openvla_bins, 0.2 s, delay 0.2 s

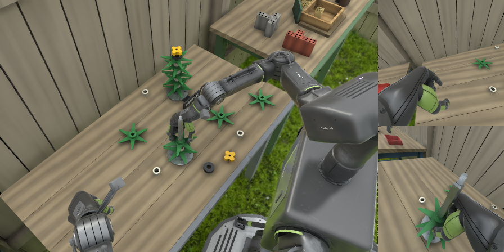R -33 54 1055, -5 85 53, -99 -12 10, 27, tips 15 16 124, 15 72 125, 6 45 63, -10 43 56, -22 42 51. L -236 211 788, 18 28 94, 87 40 -28, 25, tips 15 -19 124, 15 -74 125, 7 -43 74, -10 -40 66, -21 -39 60. Base. Camera 1730, 2 -60 -80

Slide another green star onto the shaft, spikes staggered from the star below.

128 129 130 128 128 128 69 127 121 129 128 133 129 128 128 128 128 128 128 128 128 128 128 128 128 128 128 128 65 128 128 128 128 128 128 128 128 128 128 128 128 128 128 128 128 128 128
